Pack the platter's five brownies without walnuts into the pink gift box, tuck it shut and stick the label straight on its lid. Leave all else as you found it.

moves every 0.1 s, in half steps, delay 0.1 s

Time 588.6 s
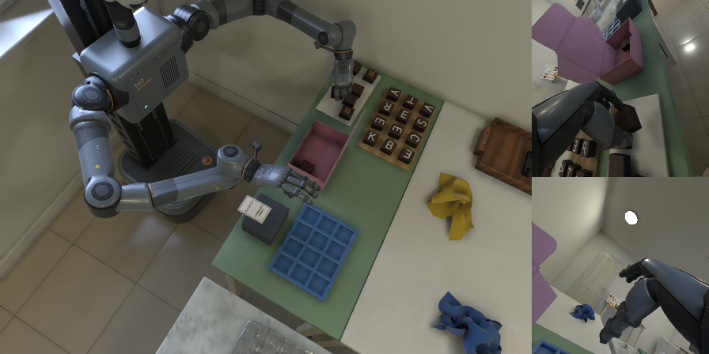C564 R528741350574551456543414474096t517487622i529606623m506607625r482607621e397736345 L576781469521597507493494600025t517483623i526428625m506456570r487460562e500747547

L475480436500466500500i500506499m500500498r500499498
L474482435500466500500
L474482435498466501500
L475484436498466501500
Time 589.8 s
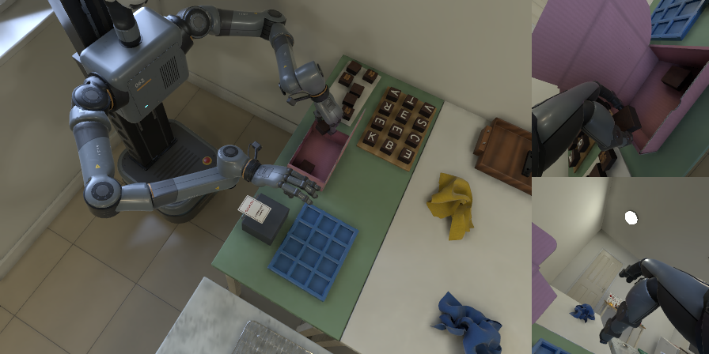C564 R528741350574551456543414474096t517487622i529606623m506607625r482607621e397736345 L559775427511597520424496564024t517482623i526429625m506456567r487459559e513754515

L474500435500466500500
L475500436502468499500
R500500500 L477500442500470500500
L485500463500480500500
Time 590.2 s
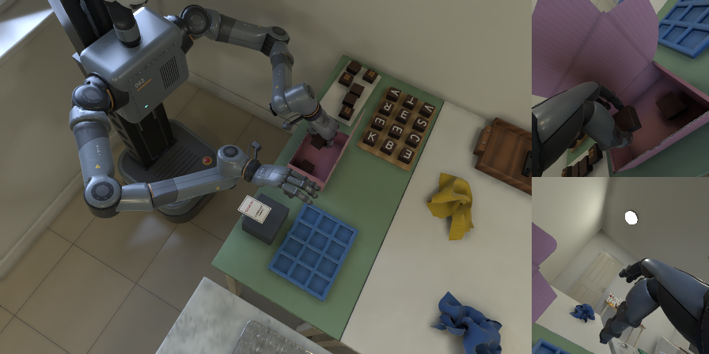C564 R528741350574551456543414474096t517487622i529606623m506607625r482607621e397736345 L554774413506597522410496543023t517482623i526429625m506456567r487459559e514755497

L496500487
R501498504
hold
Lt500494500i500506499
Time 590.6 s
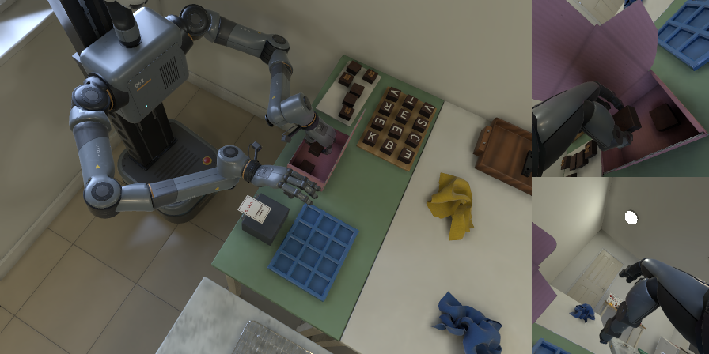C564 R528741350574551456543414474096t517487622i529606623m506607625r482607621e397736345 L552774410505597523407496537023t517482623i526429625m506456567r487459559e514755494

L498500501
R498500499 L498502501
L502520508498498501500
L506540513498496501500
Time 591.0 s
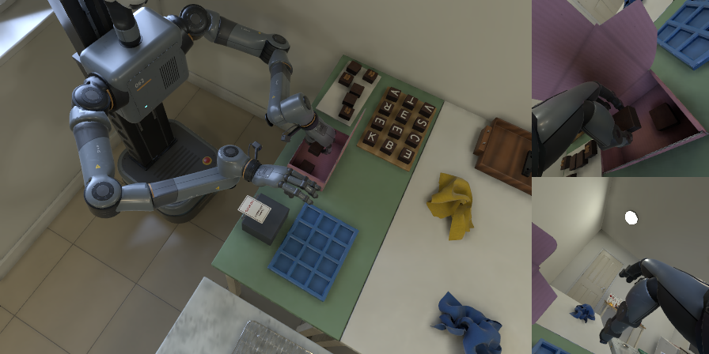C564 R528741350574551456543414474096t517487622i529606623m506607625r482607621e397736345 L552775410505597522407496537023t516482624i526429625m506456567r487459559e513756495

L503562510
L501574504
L500562500e493518512
L498540501
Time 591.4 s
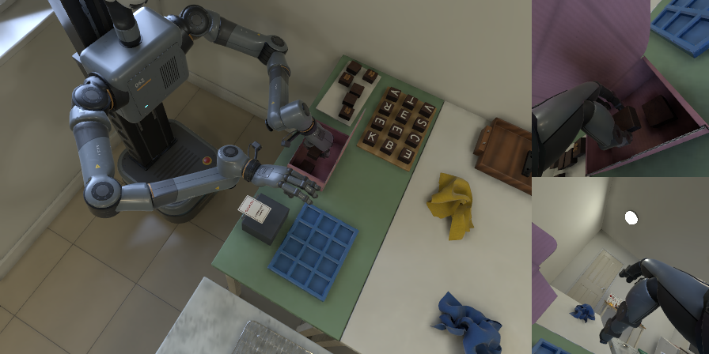C564 R528741350574551456543414474096t517487622i529606623m506607625r482607621e397736345 L553789412504597522407496536023t516482624i526429625m506456567r487459559e512762498

L498520501
L500510500
L500504500
hold
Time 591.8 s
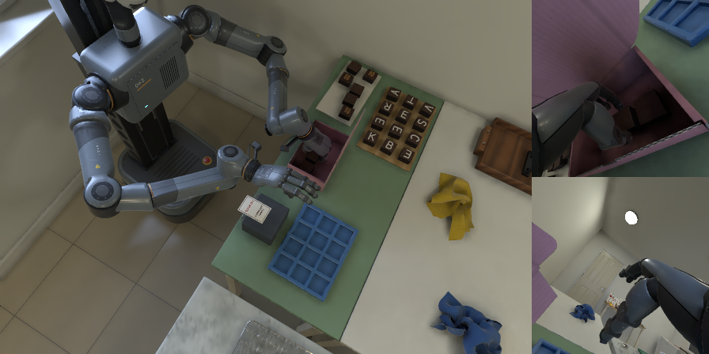C564 R528741350574551456543414474096t517487622i529606623m506607625r482607621e397736345 L553793412505597522407496536023t516482624i526429625m506456567r487459559e511763498

hold
hold
L500496500t501498500i500503500
L500492500t500501500i500500501
L500482500i500499500
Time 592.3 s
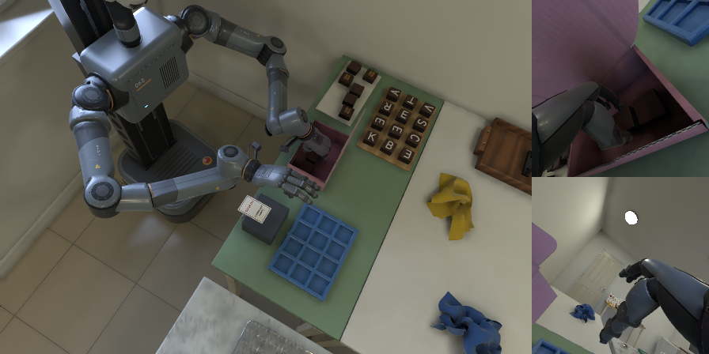C564 R528741350574551456543414474096t517487622i529606623m506607625r482607621e397736345 L553793412505597522407496536023t516482624i526429625m506456567r487459559e511762498

L500470500t500502500i500499500
L503448503t500502500i500498499
L508432512t500503500i500497500
L524434539500498500500t500507500i501491500m500500503r500501503
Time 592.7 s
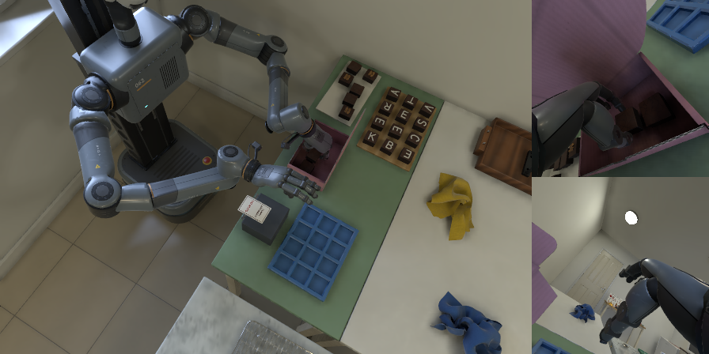C564 R528741349574551456543414474096t517487622i529606623m506607625r482607621e397736345 L554784412505597522407496536026t516484624i526427625m506456567r487459559e513759498

L540450563i501491500m500500505r500501505
R502500501 L549462581500498500500m500500506r500501505e504476563
L553472587500496500500r500500504e501476566
L553482587t501500500i500499500m500500503
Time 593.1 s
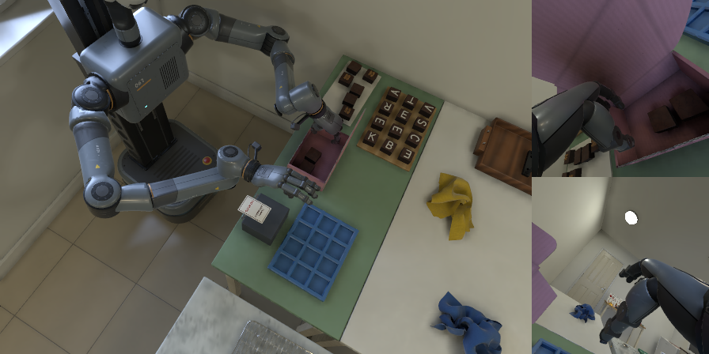C564 R528741350574551457543414474096t517487622i529606623m506607625r482607621e397737345 L562774426504598522406496535037t516491624i527418625m506456573r487460564e514754510

R498498499 L552494585500498500500r500500502
L550504585502498499500
L550512583502496499500
L548520580
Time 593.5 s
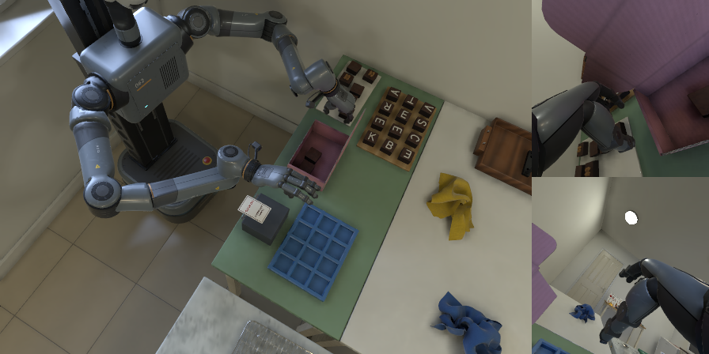C564 R528741349574551457543414474096t517487622i529606623m506607625r482607621e397736345 L574773445504597522406496533037t517490624i527417625m506456575r487460567e511752524

L548526578500498500500e482490551
L546530578499498498500e481488549
L546530578499496498500e481492543
L545530576e485492534
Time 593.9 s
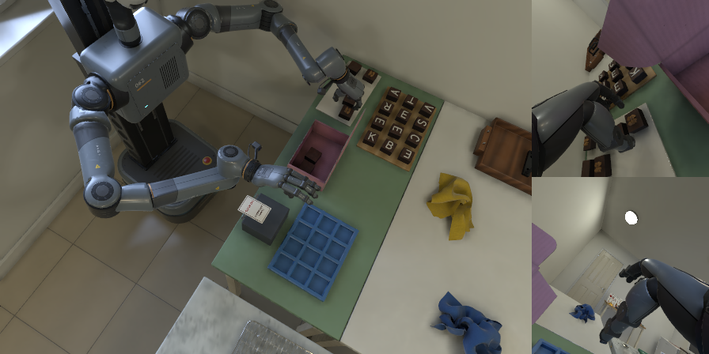C564 R528741349574551457543414474096t517487622i529606623m506607625r482607621e397736345 L584779462503598522405496531037t517490624i527417625m506456575r487460567e507750534

L541528569500498500500
L525518543
L509506516
hold
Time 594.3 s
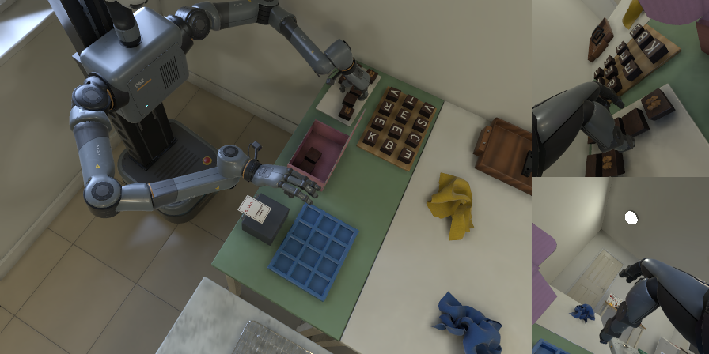C564 R528741350574551456543414474096t517487622i529606623m506607625r482607621e397736345 L591784474503598522405496530037t517490624i527417625m506456575r487460567e505749538

hold
L500500500
hold
R500500500 L500504500t500498500i500502500
L499526498500502500500t500496500i500505500
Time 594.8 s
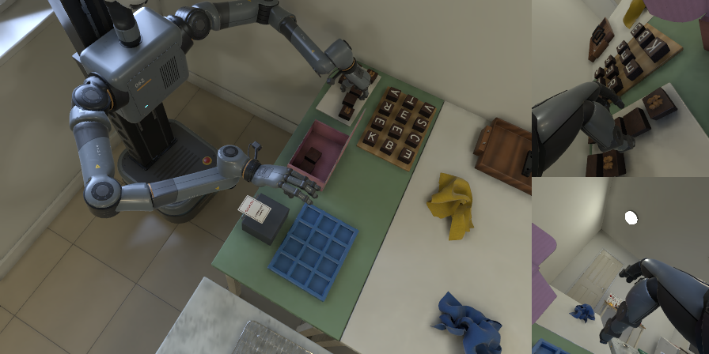C564 R528741350574551456543414474096t517487622i529606623m506607625r482607621e397736345 L592784474503598522405496530037t517490624i527417625m506456575r487460567e505749538

L499550498500504500500
L499544498t500497500i500505500
L499522498t500497500i500505500
L500506500t500497500i500506500
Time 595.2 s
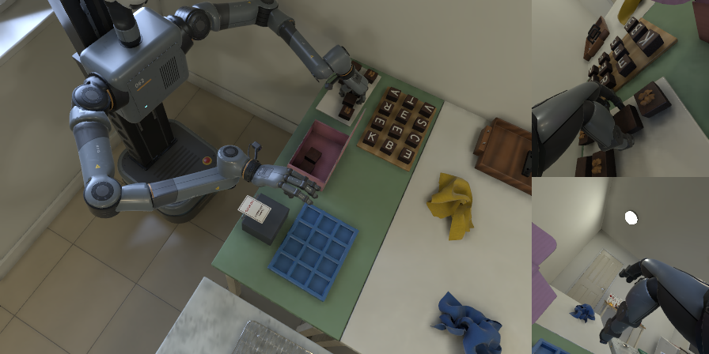C564 R528741350574551456543414474096t517487622i529606623m506607625r482607621e397736345 L592792474503598522405496532030t517487624i526423625m506456575r487460567e505752538

Lt500497500i500506500
Lt500499500i500502500
L499494498t500495499i499505499m500500498r500500498
L496466493m500500497r500500497
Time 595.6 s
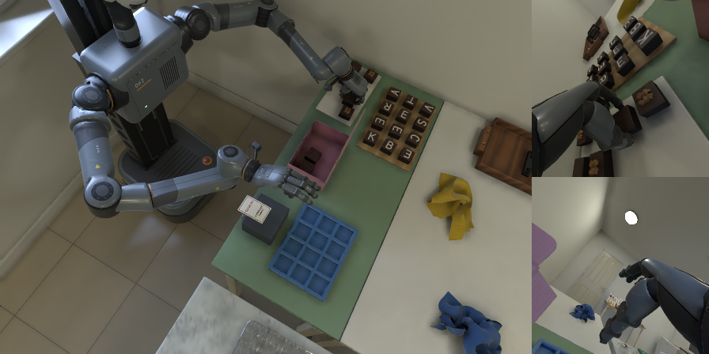C564 R528741349574551456543414474096t517487622i529606623m506607625r482607621e397736345 L592792474504598522405496532028t517486624i526427625m506456575r487460567e505752538

L488438481t500493499i499506498
L471438452502502499500i500506499m500500497r500500497
L455456426t501494500m500500497r500500497
L447466411501504502500m500500497r500500497
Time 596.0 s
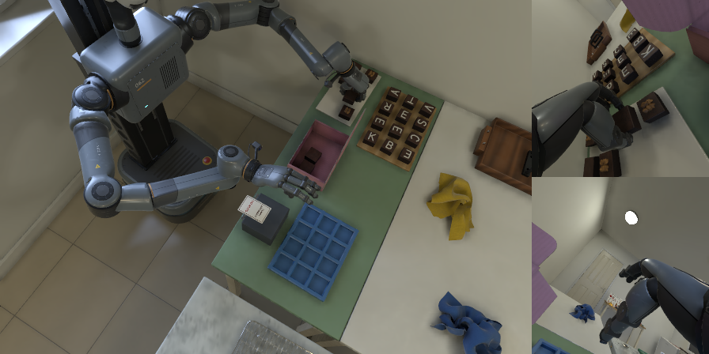C564 R528741350574551456543414474096t517487622i529606623m506607625r482607621e397736345 L587781467504597522405496532025t516484623i526428625m506456571r487460563e507751534

L446470410m500500497r500499498
L444472410500502500500
L445478412500502500500
L444484410498504501500
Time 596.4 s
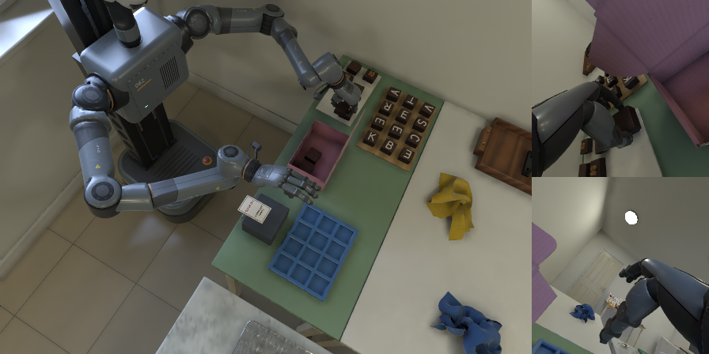C564 R528741349574551456543414474096t517487622i529606623m506607625r482607621e397736345 L575775447504597522406496534024t517483624i526428625m506456568r487459560e512753522

L444492410e515506437
L445496412501502502500e512504436
L452496420500502500500
L468498449500502500500
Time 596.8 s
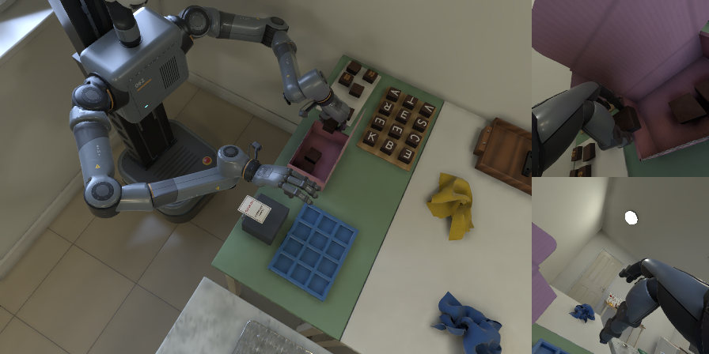C564 R528741349574551456543414474096t517487622i529606623m506607625r482607621e397737345 L563774428504597522407496536024t517483624i526429625m506456568r487459560e514754508

L489500483t501494499i499506499r500500499
R501500504
L501498504498500501500
R500500500
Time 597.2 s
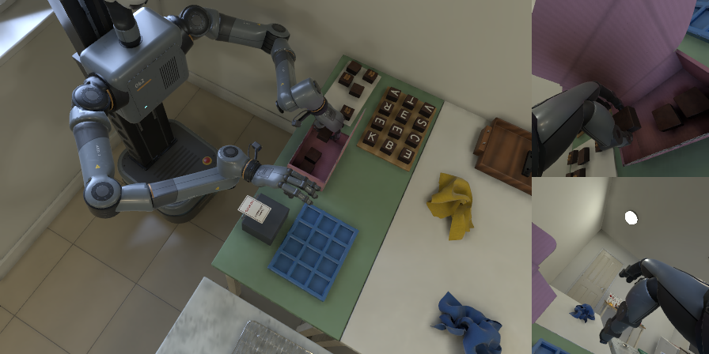C564 R528741350574551456543414474096t517487622i529606623m506607625r482607621e397737345 L560774423504597522407496536023t517482623i526429625m506456568r487459560e514755506

L500500500
R498498499 L499500498
hold
L498512501
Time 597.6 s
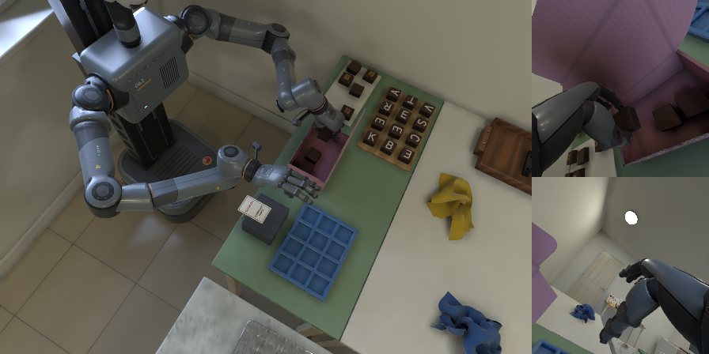C564 R528741349574551456543414474096t517487622i529606623m506607625r482607621e397737345 L560774423504598522407496536023t517482623i526429625m506456568r487459559e514755506

R500500500 L497536505
L497560505
L499576502
L498570501500498500500
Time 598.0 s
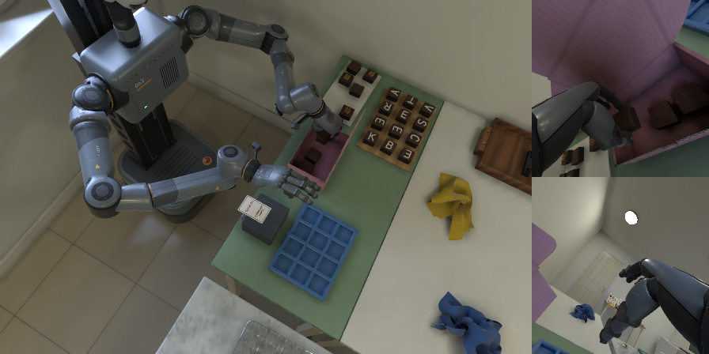C564 R528741349574551456543414474096t517487622i529606623m506607625r482607621e397737345 L560783424504597522407496536023t517482623i526429625m506456567r487459559e512760508

L498550501
L498530501498500501500
L498516501
L500506500
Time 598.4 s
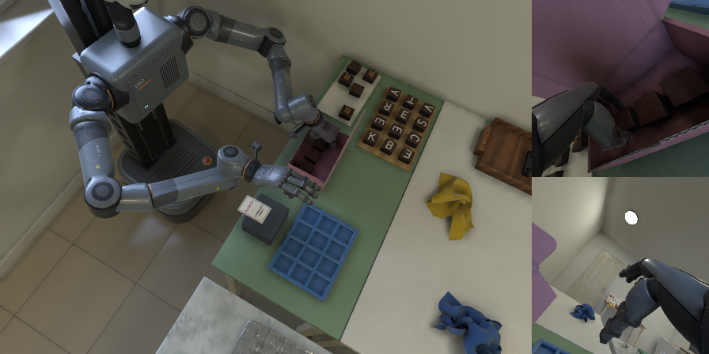C564 R528741349574551456543414474096t517487622i529606623m506607625r482607621e397737345 L560794424504598522407496536022t517482623i526429625m506456568r487459559e511763509

hold
hold
hold
L498496501t500498500i500503500
L500492500t500501500i500501500
